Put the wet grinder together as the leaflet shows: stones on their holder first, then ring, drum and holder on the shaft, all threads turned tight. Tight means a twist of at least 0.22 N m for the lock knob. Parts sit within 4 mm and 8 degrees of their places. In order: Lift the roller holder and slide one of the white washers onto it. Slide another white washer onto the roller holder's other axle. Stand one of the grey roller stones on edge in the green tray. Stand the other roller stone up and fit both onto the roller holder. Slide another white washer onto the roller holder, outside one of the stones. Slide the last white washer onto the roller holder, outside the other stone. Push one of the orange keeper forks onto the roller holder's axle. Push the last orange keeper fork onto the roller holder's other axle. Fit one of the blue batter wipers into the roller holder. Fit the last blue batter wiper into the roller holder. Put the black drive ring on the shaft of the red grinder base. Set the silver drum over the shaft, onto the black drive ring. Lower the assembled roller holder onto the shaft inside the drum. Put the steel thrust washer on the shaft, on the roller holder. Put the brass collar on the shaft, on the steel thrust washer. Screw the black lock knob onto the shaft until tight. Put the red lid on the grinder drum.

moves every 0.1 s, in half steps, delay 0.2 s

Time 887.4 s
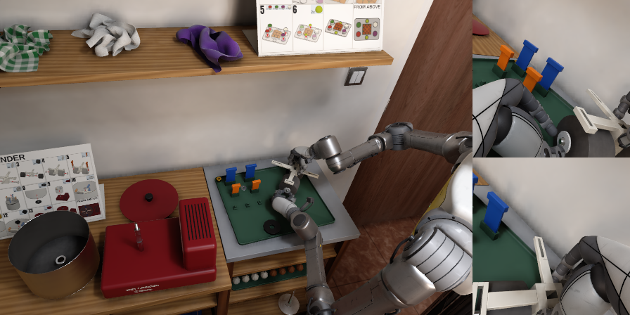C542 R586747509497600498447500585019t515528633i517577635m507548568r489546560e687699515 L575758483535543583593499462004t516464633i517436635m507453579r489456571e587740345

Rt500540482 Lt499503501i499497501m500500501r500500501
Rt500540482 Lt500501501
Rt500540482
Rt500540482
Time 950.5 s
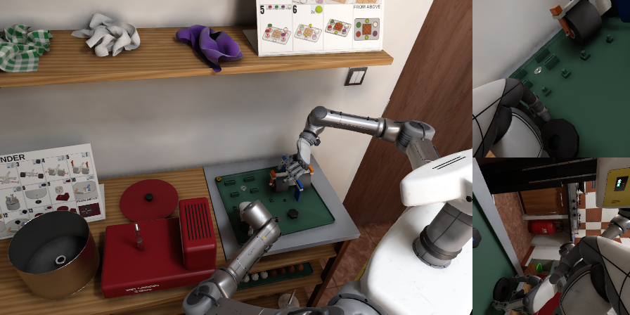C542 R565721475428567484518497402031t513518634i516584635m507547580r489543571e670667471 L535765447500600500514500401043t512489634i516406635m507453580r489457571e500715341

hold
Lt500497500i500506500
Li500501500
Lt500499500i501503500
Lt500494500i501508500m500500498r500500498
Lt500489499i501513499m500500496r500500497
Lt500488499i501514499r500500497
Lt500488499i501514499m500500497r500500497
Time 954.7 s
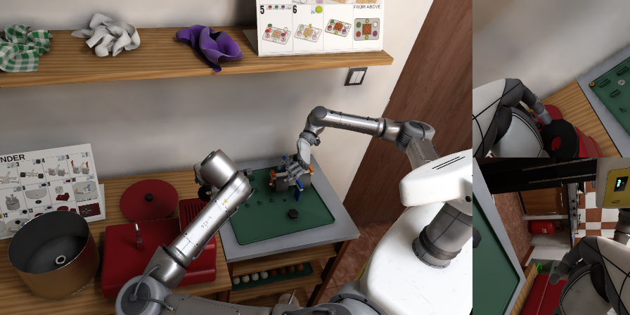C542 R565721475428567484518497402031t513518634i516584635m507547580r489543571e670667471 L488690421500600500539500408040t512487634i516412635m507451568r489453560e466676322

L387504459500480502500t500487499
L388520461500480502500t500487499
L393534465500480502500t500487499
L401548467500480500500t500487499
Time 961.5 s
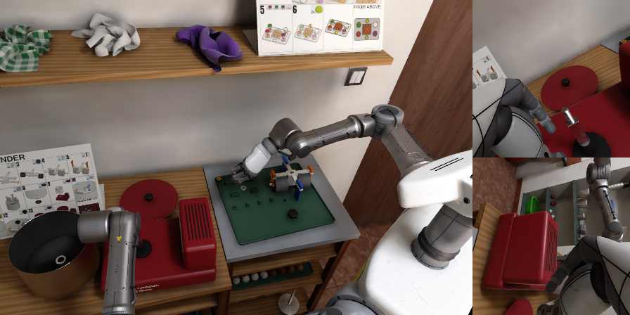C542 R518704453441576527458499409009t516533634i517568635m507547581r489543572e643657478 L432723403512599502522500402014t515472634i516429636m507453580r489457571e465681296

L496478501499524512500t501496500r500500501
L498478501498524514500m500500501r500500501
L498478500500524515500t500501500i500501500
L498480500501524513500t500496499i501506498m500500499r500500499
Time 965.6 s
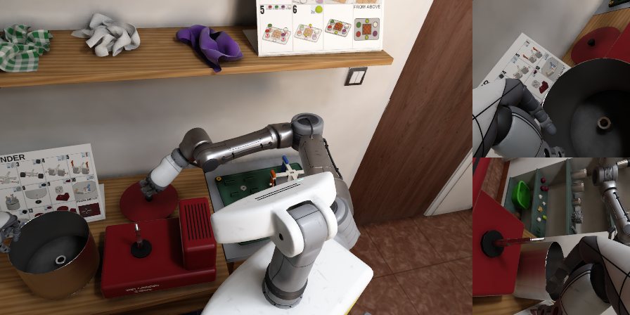C542 R448704434440576527457499410009t516533634i517568635m507547580r489543572e572657458 L358714385491600501483500401009t516467634i516432635m507453581r489457572e391674280

hold
hold
hold
R499494498 L508498494501504504500
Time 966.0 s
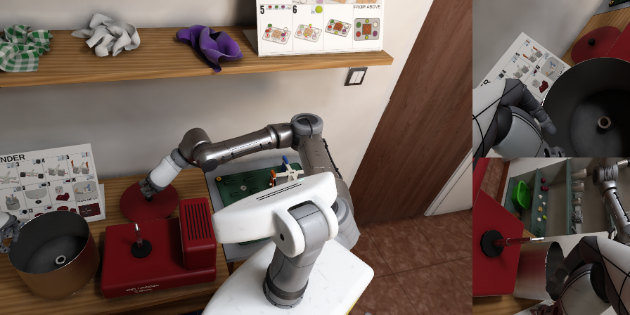C542 R447704434441576527457499410009t516533634i517568635m507547580r489543572e572658458 L357714385491600501483500401009t516467634i516432635m507453581r489457572e391674280

R486492497 L510502486502508509500
R465490493499500498500 L516510469504516516500
R445492490499498496500 L524518456507522522500
R422500484499498496500 L529526452508524525500
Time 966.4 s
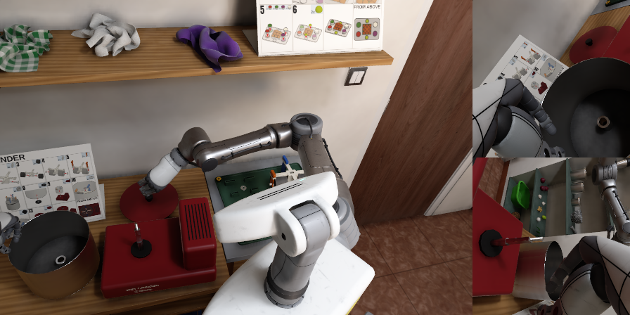C542 R443703433441576527457499410009t516533634i517568635m507547580r489543572e568657458 L359715382485599504477500403009t516467634i516432635m507453581r489457572e391675275

R407510483499500496500 L528530454507524522500
R399518482499500496500 L521526468506518516500
R397524484499498496500 L511516482504510509500
R397528484499498496500 L506506493501504504500
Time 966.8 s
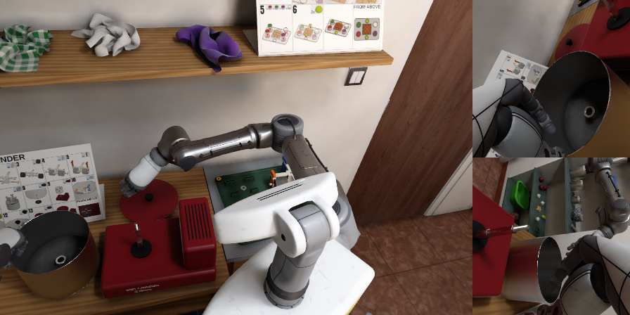C542 R424706430444579525458499409009t516533634i517568635m507547580r489543572e547660455 L363721373470595513462500408009t516467634i516432635m507453581r489457572e394678262

R399530484499500498500e388512455 L504500499
R405534484499500498500
R411536484500500498500
R425538485500500498500
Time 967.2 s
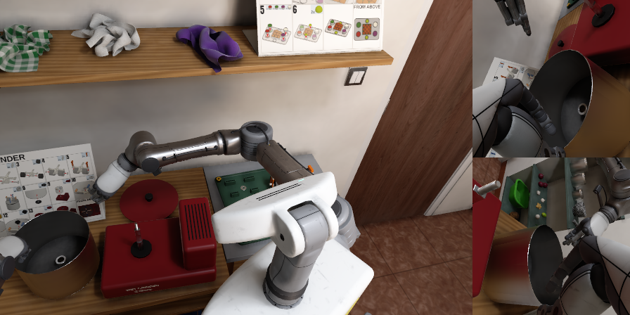C542 R402713427447581523460499408009t516533634i517568635m507547580r489543572e524663446 L364722373468594514460500408009t516467634i516432635m507453581r489457572e394678261

R440536491500500498500
R464528495
R483520496500500500500
R496510499
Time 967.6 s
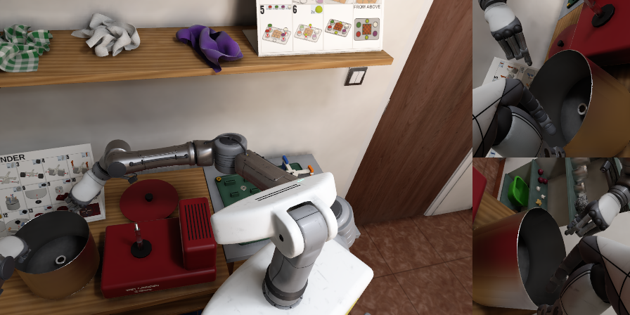C542 R388720425448583522460500408009t516533634i517568635m507547580r489543572e509667436 L364722373468594514460500408009t516467634i516432635m507453581r489457572e394678261

hold
hold
L502498499
hold
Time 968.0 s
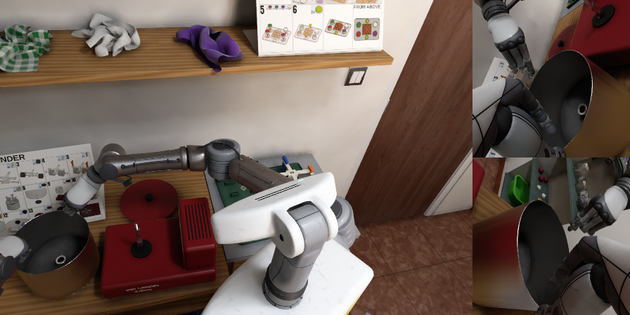C542 R387722425448583522460500408009t516533634i517568635m507547580r489543572e507668434 L364722373468594514460500408009t516467634i516432635m507453581r489457572e394678261

hold
R506496501
hold
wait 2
R504502499 L502502500
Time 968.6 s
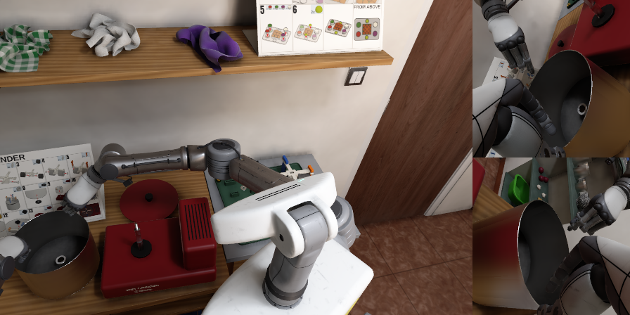C542 R387722425448583522460500408009t516533634i517568635m507547580r489543572e508668434 L364722373468594514460500408009t516467634i516432635m507453581r489457572e394678260

R504510499 L502510500
R504520499 L502520499
R504526499 L504526499
R504530499 L504530501
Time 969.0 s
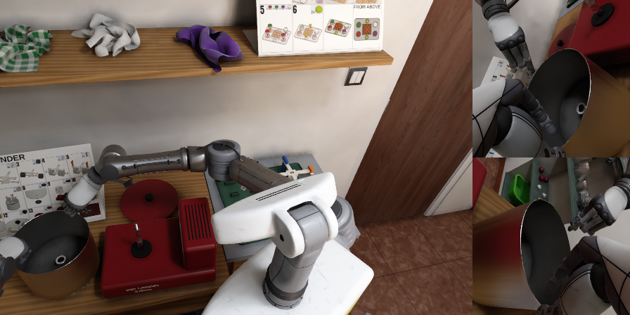C542 R387725425448583522460500408009t516533634i517568635m507547580r489543572e507670434 L364724372469594513460500408009t516467634i516432635m507453581r489457572e395679261

R504530499t500501500i500498500 L504532501t500498500i500501500
R504524499t500504500i500495500 L502524499t501495500i501504500
R503512497 L502514499t501495500
R504504499t501504500i501495500 Lt501495500i500504500
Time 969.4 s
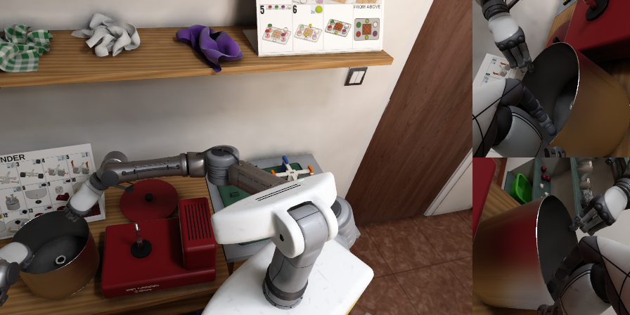C542 R387732425448583522460500408005t516535634i517565636m507547580r489543572e507673432 L363731372469594513460500408005t516464634i517434635m507453581r489457572e396683261

Rt501503500i501495500 L504500499t501496500i500504500
Rt501503500i501495500 Lt501496500
Rt500503500i500495500 Lt501496500i501504500
Rt500503501i500496500 Lt501496500i501504500
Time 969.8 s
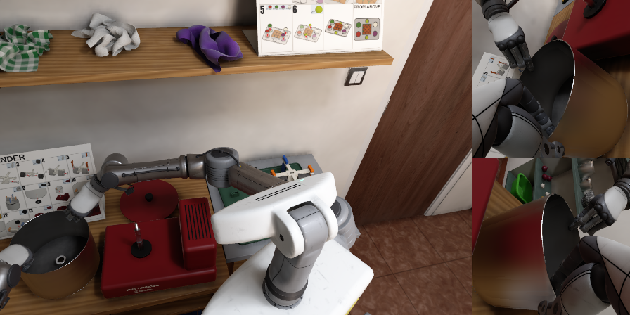C542 R387732425448583522460500408000t517539634i518560636m507547580r489543572e507674432 L364732372468594514460500408000t517459634i517438635m507453580r489457572e396683261

Rt501503500i500499499 Lt500496500i500504500
Rt501504500i500500499 Lt500500499i500501500
Rt501505500 Lt502484493i503516493m500500498r500500498
Rt501510497i502486496m500500499r500500499 Lt504469484i507531483m500500496r500500497
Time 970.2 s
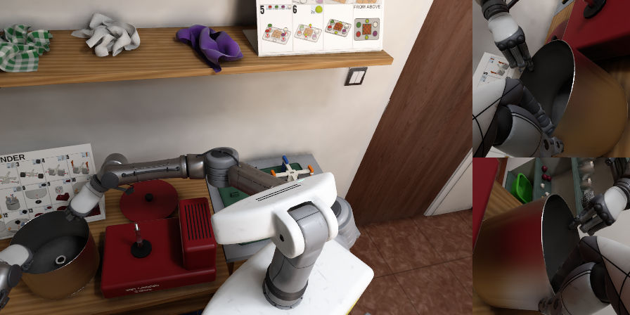C542 R387732425448583522460500408000t517543634i517560636m507547580r489543572e507674432 L364732372469594514460500408000t517457634i518440636m507453580r489457572e396683261

Rt503525488i506470487m500500497r500500497 Lt506459476i509540474r500500497
Rt505538477i509457474m500500496 Lt505461476i508538474m500500497r500500497
Rt505540475i510456471r500500497 Lt505461476m500500497r500500497
Rt506540475m500500497r500500497 Lt505461477m500500497r500500497
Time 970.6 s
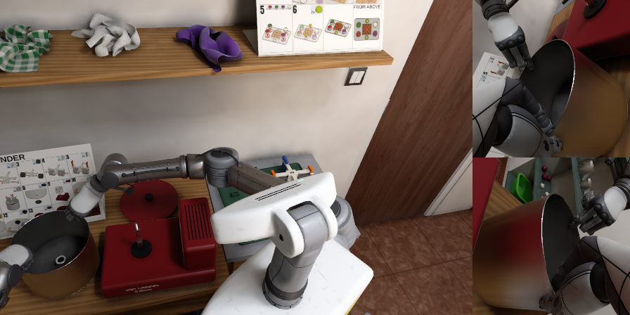C542 R387732425448583522460500408000t518545634i518557636m507547578r489543569e507674432 L363732372469594514460500408000t518454633i518442635m507453577r489457568e396683261

Rt505539476m500500497r500500497 L506496501t505462477m500500497r500500497
Rt505539476i510456471m500500497r500500497 L506494501t505462477m500500497r500499497
Rt505539476m500500497r500501497 Lt505461477m500500497r500499497
Rt505539476m500500497r500501497 Lt505461477m500500497r500499497
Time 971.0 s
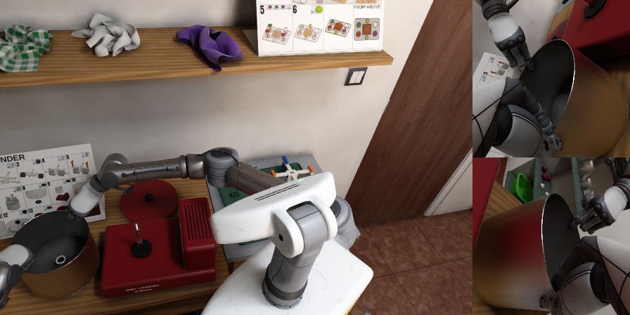C542 R387732425448583522460500408000t518546633i518557636m507547574r489544565e507674432 L364732373469594514460500408000t518454633i518443634m507453572r489456564e396683261

Rt505539476m500500497r500501497 Lt505461477m500500497r500499498
Rt505539476m500500497r500501497 Lt505461477m500499497r500499498
Rt505539476m500501497 Lt505461477r500498499
R504492499t505539476r500501499 L506490501t505461477
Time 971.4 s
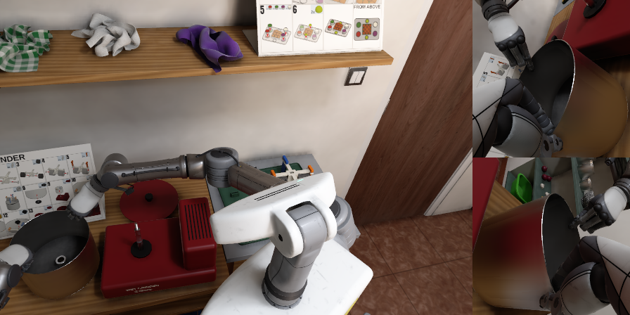C542 R387732425448583522460500408000t518546633i518557636m507547570r489545561e507674432 L364732373469594514460500408000t518454633i518443634m507452569r489455561e396683261

R504484499t505539477r500501499 L506484501t505461477
R504474499t505539477m500501499e492480500 L506472501500500500500t505461477
R507460498500502500500t505539476e493472504 L506458500500500498500t505461477
R510442494500502498500t505539476 L507442498500500498500t505461477
R518426492t505539476 L512424495499502498500t505461477
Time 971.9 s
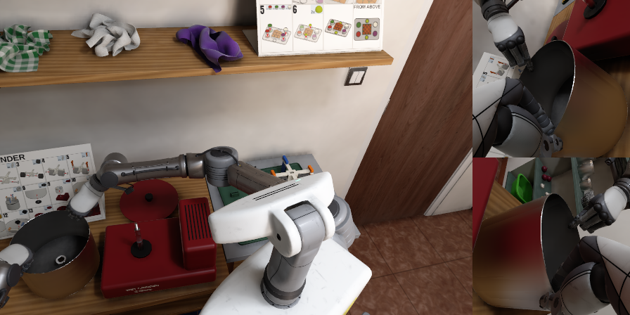C542 R386730426449583522460500408000t518545633i518557636m507549568r489546560e507671433 L363730373470594513460500408000t518454633i518443635m507451568r489453561e395682261

R520416493499502498500t505539476 L516414496497502495500t505461477
R524412494497504495500t505539477 L519412499496504493500t505461477
R531410493498504493500t505539477 L521410499496504493500t505461477
R537406493498506493500t505539477 L525406500496506491500t505461477
